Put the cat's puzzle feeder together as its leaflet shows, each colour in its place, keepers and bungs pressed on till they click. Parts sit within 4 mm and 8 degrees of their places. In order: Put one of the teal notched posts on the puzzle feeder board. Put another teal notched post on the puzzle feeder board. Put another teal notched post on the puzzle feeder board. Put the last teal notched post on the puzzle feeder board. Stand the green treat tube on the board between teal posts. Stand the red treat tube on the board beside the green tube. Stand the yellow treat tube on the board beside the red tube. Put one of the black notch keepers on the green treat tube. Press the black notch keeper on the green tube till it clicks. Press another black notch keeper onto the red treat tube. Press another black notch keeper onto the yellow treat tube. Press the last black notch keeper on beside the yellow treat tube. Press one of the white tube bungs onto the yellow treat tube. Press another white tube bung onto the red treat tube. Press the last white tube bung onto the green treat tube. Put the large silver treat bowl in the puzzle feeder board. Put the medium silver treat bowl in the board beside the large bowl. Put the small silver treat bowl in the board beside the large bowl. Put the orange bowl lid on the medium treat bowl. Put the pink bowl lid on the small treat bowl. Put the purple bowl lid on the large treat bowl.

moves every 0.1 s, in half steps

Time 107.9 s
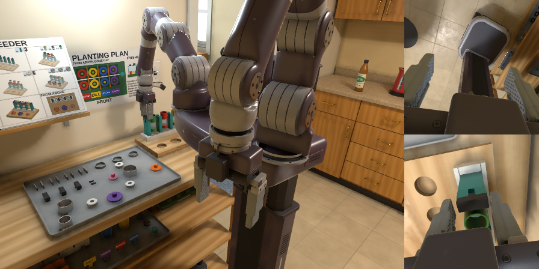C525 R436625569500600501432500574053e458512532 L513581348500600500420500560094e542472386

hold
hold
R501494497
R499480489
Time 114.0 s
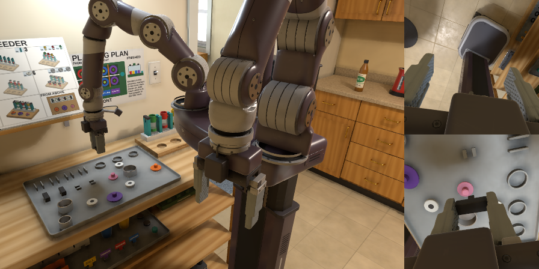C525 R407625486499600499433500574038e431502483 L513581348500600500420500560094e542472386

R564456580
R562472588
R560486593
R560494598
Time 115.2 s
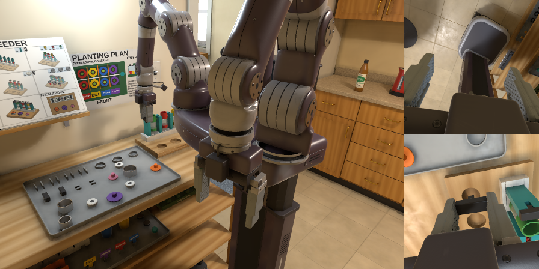C525 R443618545500600499433501574038e459498521 L513581348500600500420500560094e542472386

R552498599
R544498601
R525498604
R506500602
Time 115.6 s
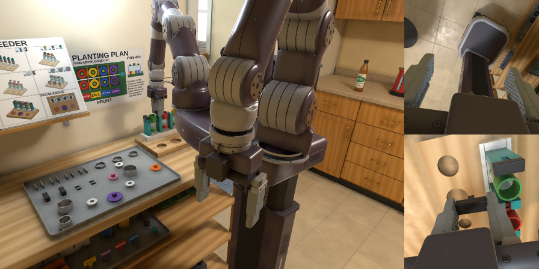C525 R451618566500600499433501574038e467503531 L513581348500600500420500560094e542472386

R491500585
R486500561
R489498532
hold
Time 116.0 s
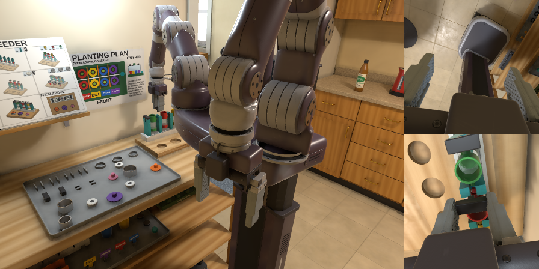C525 R449618580500600499433501574038e467510536 L513581348500600500420500560094e542472386

hold
hold
hold
hold
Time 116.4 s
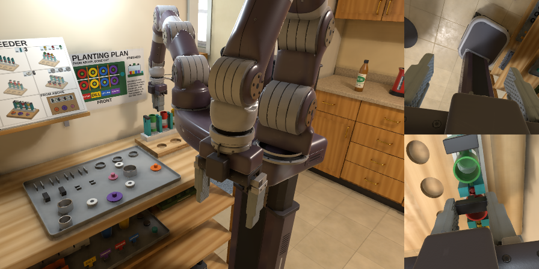C525 R449618580500600500433500574038e467510536 L513581348500600500420500560094e542472386

hold
R499498498
hold
hold
hold
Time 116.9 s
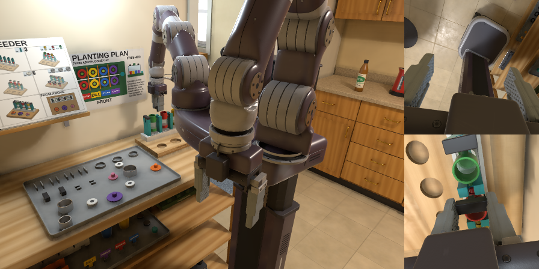C525 R449618580500600500433500574038e467510536 L513581348500600500420500560094e542472386

R500512496500498500500
R500526496
R500528496
R501522497
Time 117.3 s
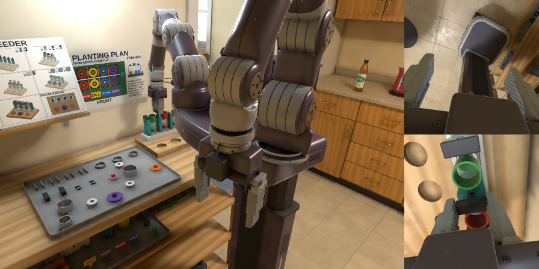C525 R448623580500600499432501573038e466513537 L513581348500600500420500560094e542472386

R501518497
R501516497
R501508497
R501502497
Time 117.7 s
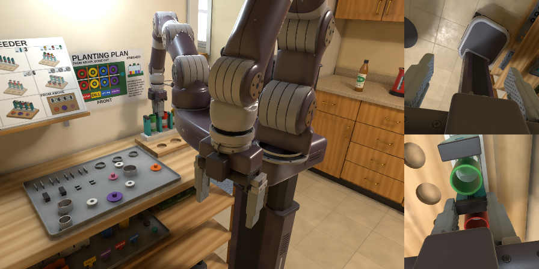C525 R448626580500600500432500573038e466516538 L513581348500600500420500560094e542472386

hold
hold
R500500500500500500515
R501494497500500500513
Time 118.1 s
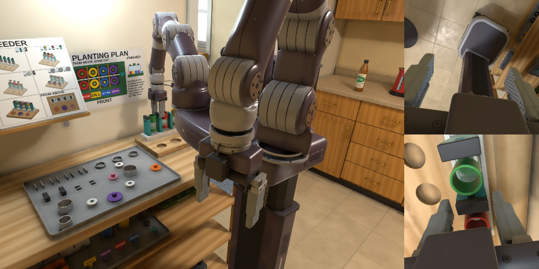C525 R448626580500600499432501574053e466516538 L513581348500600500420500560094e542472386

R499474489
R495456476
R487460442
R479474408
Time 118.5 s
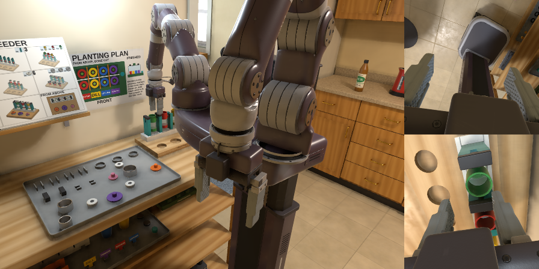C525 R447619572500600500432500574051e465509534 L513581348500600500420500560094e542472386

R475480392
R472480386500500500503
R468482386
R465486385
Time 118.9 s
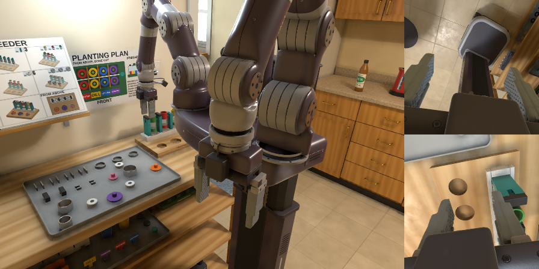C525 R440616549500600501432499574051e460498522 L513581348500600500420500560094e542472386

R460488388
R454490389
R449494394
R443498394
